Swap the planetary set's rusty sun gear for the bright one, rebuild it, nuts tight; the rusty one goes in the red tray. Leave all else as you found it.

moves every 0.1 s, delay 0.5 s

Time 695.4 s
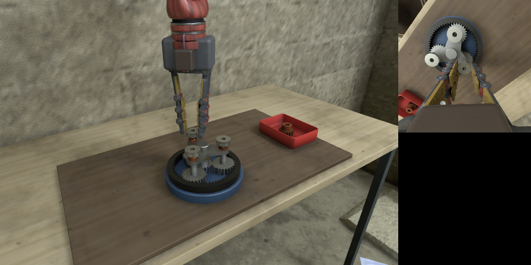C528 R498563374500600500412500547027e553417327

R501499499499560500500
R501499499499560500500
R501499499499560500500
R501499499499560501500
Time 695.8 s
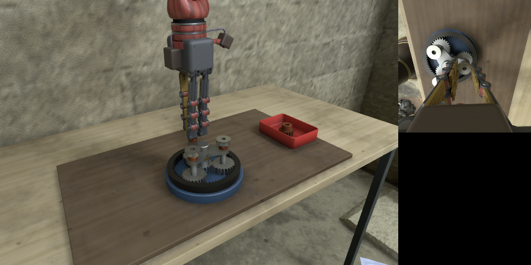C528 R498563374499600501465499593027e553417327

R501499499499560501500
R501499499499560501500
R501498499499560500500
R501498499499560500500
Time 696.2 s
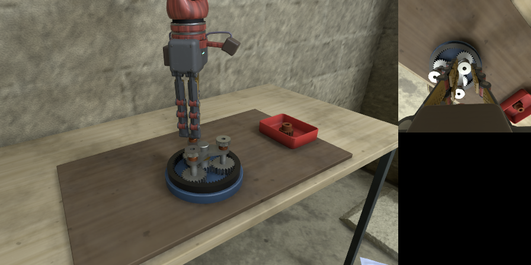C528 R498563374500600501545499589027e553417327

R500498499500560501500
R500498499500560501500
R500498499500560501500
R500498499499561501500
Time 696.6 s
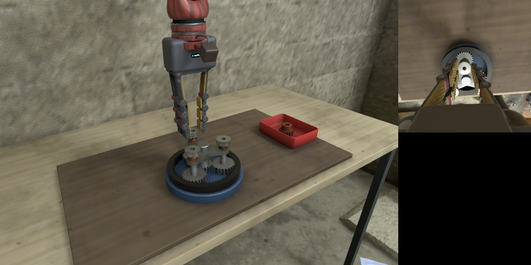C528 R498563374500600500599500517027e553417327

R500498499499560501500
R500498499499560500500
R500498499500560500500
R500499499500560500500
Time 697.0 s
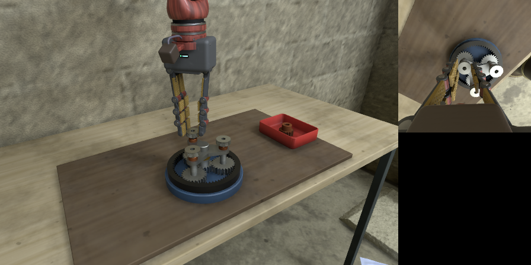C528 R498563374500600500579500439027e553417327

R500499499500556501510
R501498499500536501500
R501498499500510500500
R501498499500478500500
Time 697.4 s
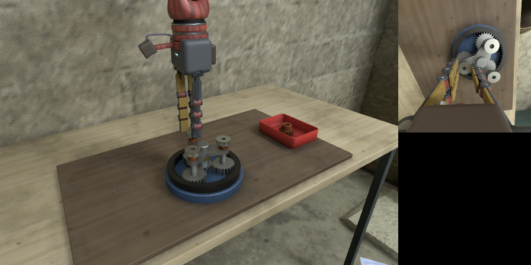C528 R498563374500600500508500400027e553417327

R500499500500455500500
R501499500500443500500
R501498500501441500500
R501498499501441500500
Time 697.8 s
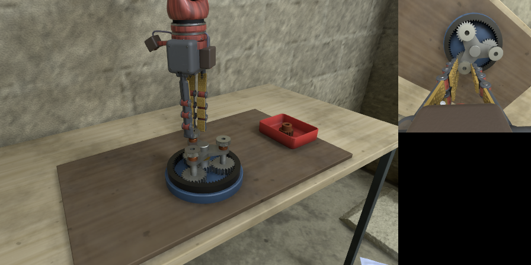C528 R498563374500600501458501409031e553417327

R501498499501440500500
R501499499500440500500
R501498500500441500500
R501498500501441500500
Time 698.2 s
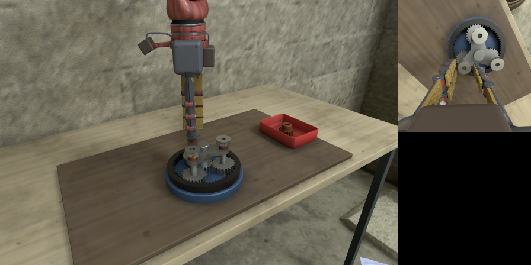C528 R498563374500600500526500403037e553417327

R501498500501440500500
R501499499501440499500
R501499499501441499500
R500498499501441500500
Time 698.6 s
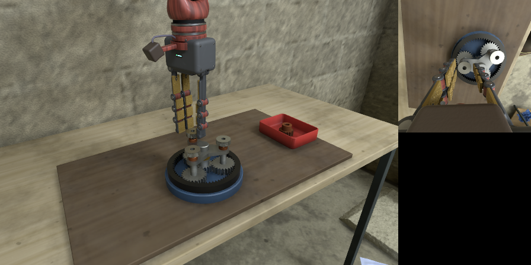C528 R498563374500600500588500453037e553417327

R501498499500441500500
R501498500500441500500
R501499500501440500500
R501499500501440500500
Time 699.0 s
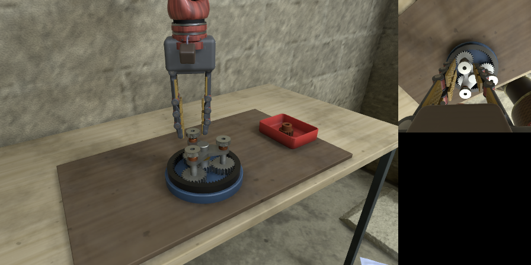C528 R498563374500600501597500524037e553417327

R501498499501440500500
R501498500501441500500
R501498500501441500500
R501499499501441499500
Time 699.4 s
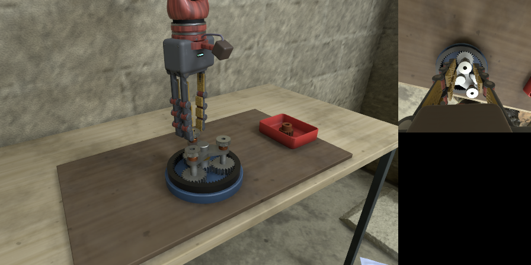C528 R498563374500600500540500592037e553417327

R500498499501440499500
R500498499501440500500
R501498500500444500487
R502499499500463500500
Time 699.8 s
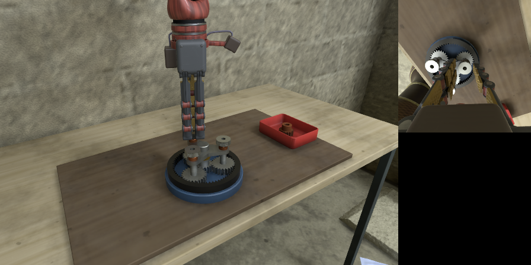C528 R498563374499600500460499592037e553417327

R501498500500483500500
hold
hold
R501499499
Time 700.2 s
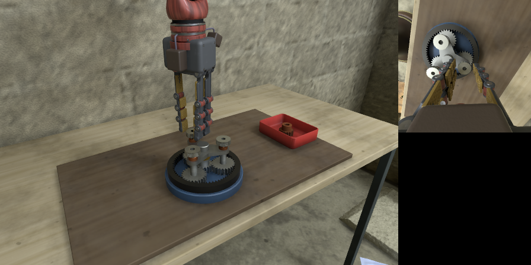C528 R498563374500600500406500534037e553417327

hold
hold
R501499499500500500497
R501499499500500500497
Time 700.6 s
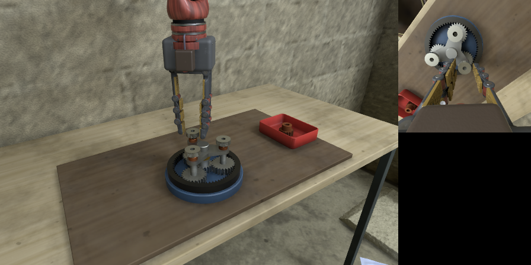C528 R498563374500600500402500519031e553417327

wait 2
R501499499500523500500
R501499499500546500500
R501499499499559500500
R501499499499560501500
R501499499499560501500
R501499499500560500500
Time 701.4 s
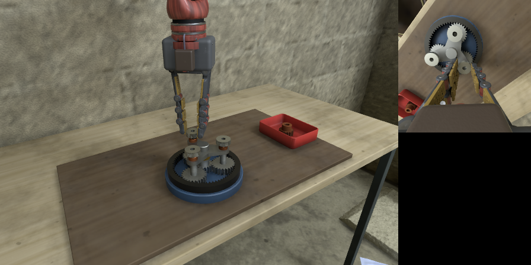C528 R498563374500600500404500528027e553417327

R501499499499560500500
R501499499499560500500
R501499499499560501500
R500499499499560500500
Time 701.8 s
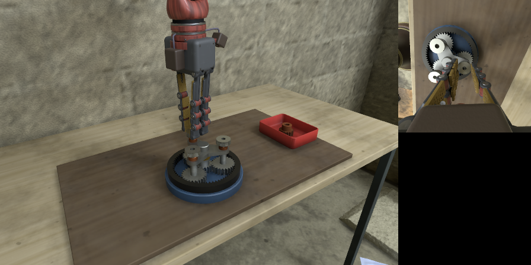C528 R498563374499600500446499584027e553417327

R500499499499560501500
R500499499499560501500
R500499499499560501500
R500499499499560500500
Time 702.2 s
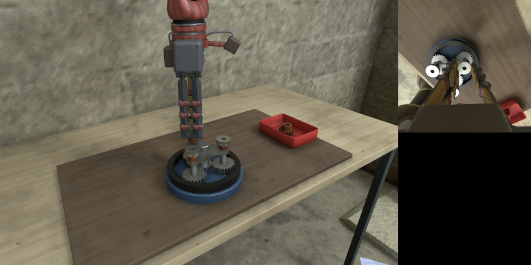C528 R498563374500600501536499593027e553417327

R500499499499560500500
R500499499500560501500
R500499499500560501500
R500499499500560501500
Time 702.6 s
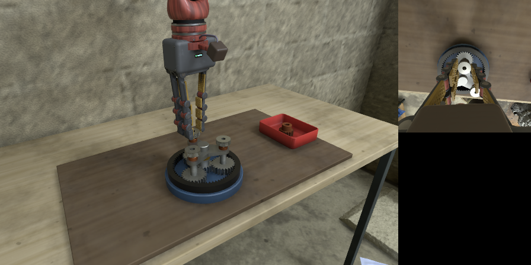C528 R498563374500600501589500546027e553417327

R500499499499560501500
R500499499499560501500
R500499499500560501500
R500499499500560500500
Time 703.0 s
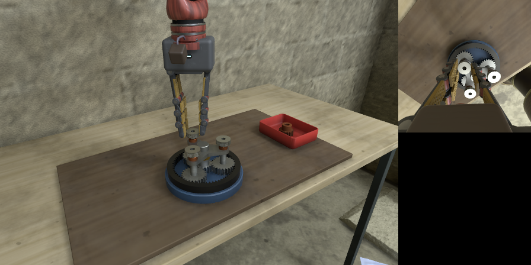C528 R498563374500600500594500466027e553417327

R501499500500560500500
R501499500499557501510
R501499500500536501500
R501498499500510500500
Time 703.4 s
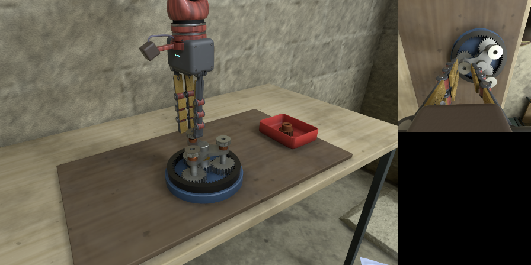C528 R498563374500600500529500404027e553417327

R501498499500478500500
R501498499500455500500
R501498500501443500500
R501498500501441500500
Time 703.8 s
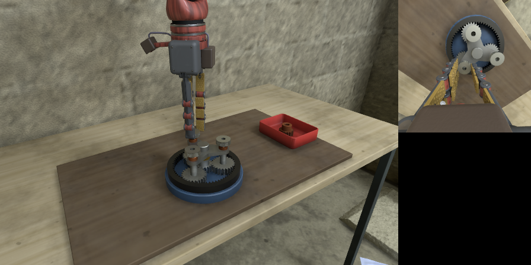C528 R498564374500600500461500408027e553417327

R500498499501441500500
R501499499500440500500
R501499500500440500500
R501498500501441500500
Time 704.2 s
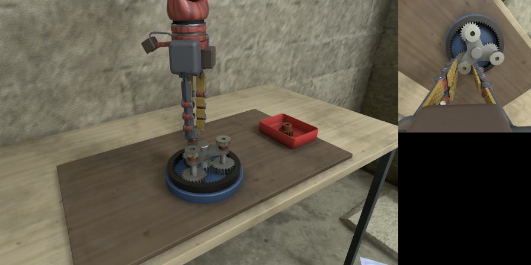C528 R498563374500600500506500400037e553417327

R501498500501441500500
R501498499501440500500
R501499499501440499500
R500498500501441500500
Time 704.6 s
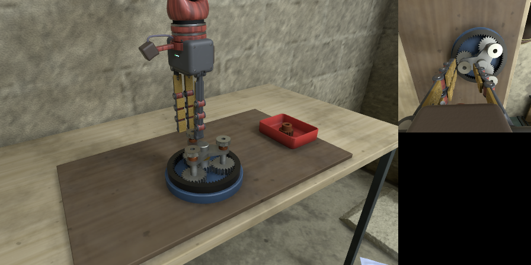C528 R498564374500600500570500429037e553417327

R501498499500441500500
R501498500500441500500
R501499500501440500500
R501499500501440500500
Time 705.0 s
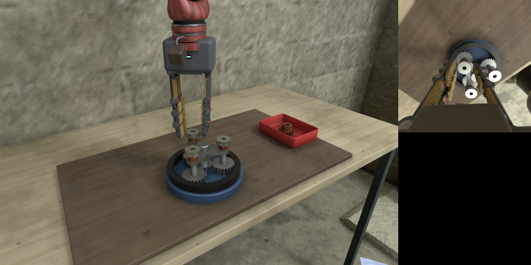C528 R498563374499600500600501503037e553417327

R501498499501441500500
R501498499501441500500
R501498499501441500500
R501499499501440499500
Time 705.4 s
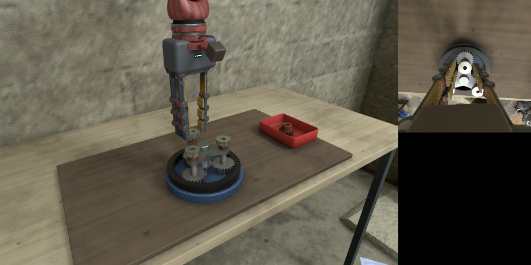C528 R498564374500600500558500582037e553417327

R500498500501440500500
R500498500501441500500
R501498500501441500500
R501499499501441500500
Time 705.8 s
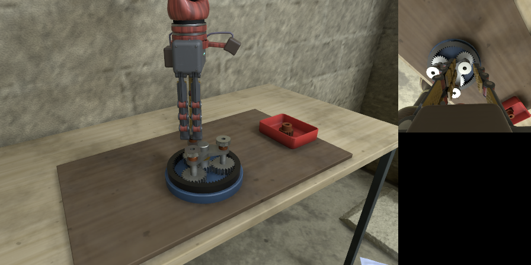C528 R498564374499600500490500599037e553417327

R501499499500441500500
R501498499500444500481
R501498500501462500500
R501498499501482500500
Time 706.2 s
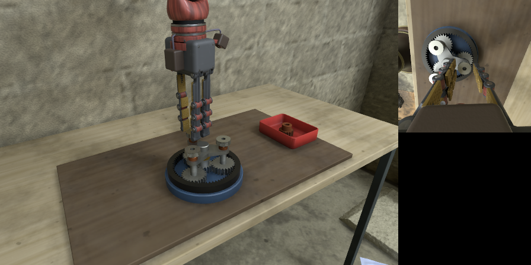C528 R498563374500600500420499560037e553417327

hold
hold
hold
hold
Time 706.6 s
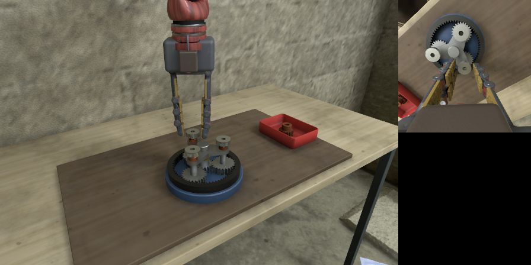C528 R498563374500600500401500486037e553417327

hold
R501498500500522500500
R501499500499544500500
R501499500499556500500
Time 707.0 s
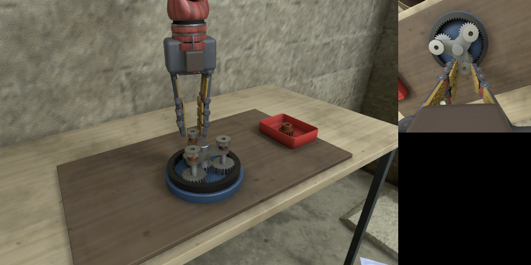C528 R498563374500600501402500478027e553417327

R501499500499556500500
R501499500500556500500
R501499500500556500500
R501499499499556500500
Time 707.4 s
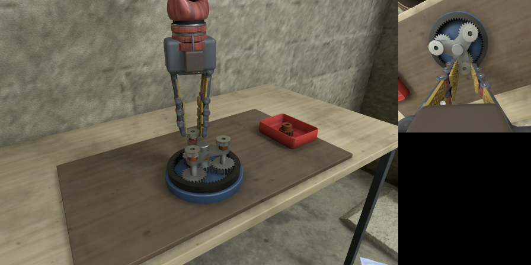C528 R498564374500600501400500496027e553417327

R501499499499556501500
R501499499499557501500
R501499499499557500500
R501499499499556500500
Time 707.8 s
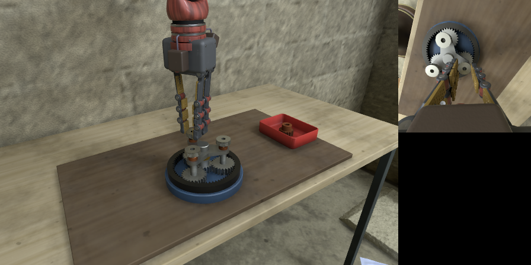C528 R498564374500600500426500567027e553417327

R501499499499556500500
R501499499499557501500
R501499499499557501500
R501499499499557501500
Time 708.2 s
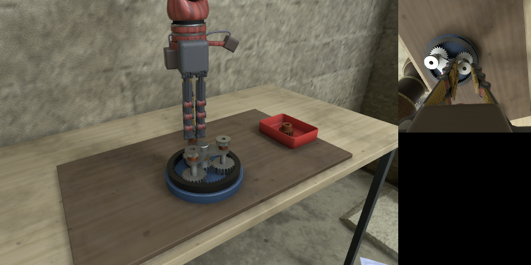C528 R498564374499600501495499600027e553417327

R501499498499556501500
R501499498499556501500
R501499498499556501500
R501499498499557501500
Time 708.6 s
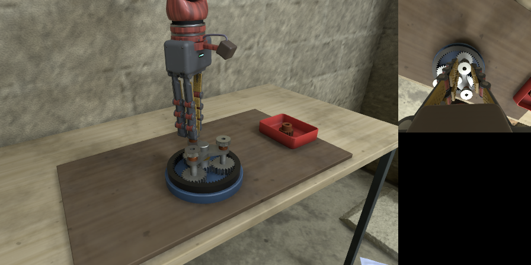C528 R498564374500600501567499574027e553417327

R500499499499557501500
R500499499499557501500
R500499499500553501500
R500498499500539501500
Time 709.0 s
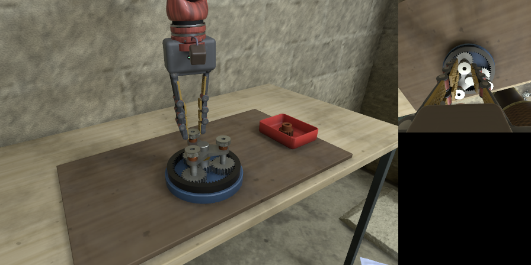C528 R498564374501600501600499496027e553417327

R500498499500524501500
R500498499500515501500
R500498499500512501500
R500498499500512501500
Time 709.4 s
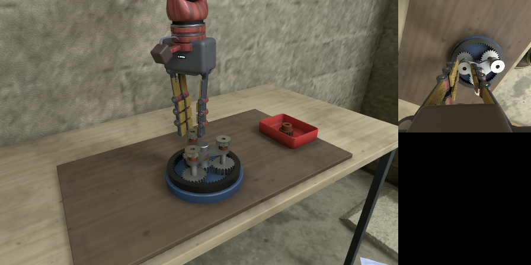C528 R498564374500600500575500434027e553418328

R500498499500512500500
R500498499500512500500
R500498499500512500500
R500498499500512501500
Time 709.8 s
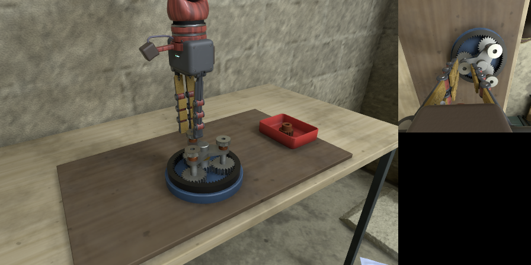C528 R498564374500600500547500412027e553417328

R500498499500512501500
R500498499500509500500
R500498499500506500500
R500498499500505500500
